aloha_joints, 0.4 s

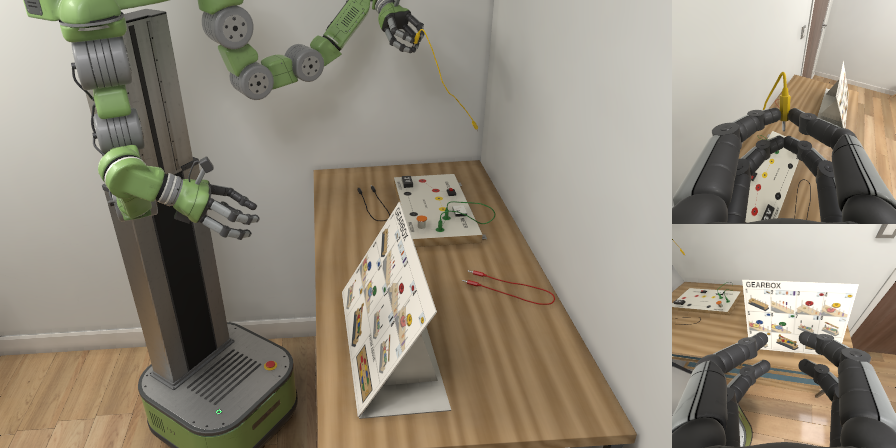R joints 33 0 31 100 109 -133 89, 534 -241 365, 57 63 -53, 74 -67 0, 34, tips 18 -25 147, 18 25 147, -18 25 146, -18 -25 146. L joints 67 17 66 49 128 -144 95, 466 532 528, 79 -40 -47, -45 -89 0, 6, tips 18 11 146, 18 -11 146, -18 -5 146, -18 6 145. Torso joints 828. Base. Camera 1331 -969 980, -53 68 -51, 80 59 -5
[1.166, 0.305, 1.144, 0.861, 2.228, -2.516, 1.658, 0.05, 0.018, 0.011, 0.146, 0.018, -0.011, 0.146, -0.018, -0.005, 0.146, -0.018, 0.006, 0.145, 0.579, 0.002, 0.549, 1.753, 1.899, -2.315, 1.561, 0.27, 0.018, -0.025, 0.147, 0.018, 0.025, 0.147, -0.018, 0.025, 0.146, -0.018, -0.025, 0.146, 0.828, 0.000, 0.000, 0.000]

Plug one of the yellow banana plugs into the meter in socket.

[1.083, 0.280, 1.163, 0.882, 2.207, -2.496, 1.659, 0.00, 0.018, 0.000, 0.142, 0.017, 0.004, 0.139, -0.018, 0.009, 0.138, -0.018, -0.009, 0.138, 0.580, 0.000, 0.550, 1.755, 1.902, -2.316, 1.562, 0.27, 0.018, -0.025, 0.147, 0.018, 0.025, 0.147, -0.018, 0.025, 0.146, -0.018, -0.025, 0.146, 0.828, 0.005, 0.005, 0.056]
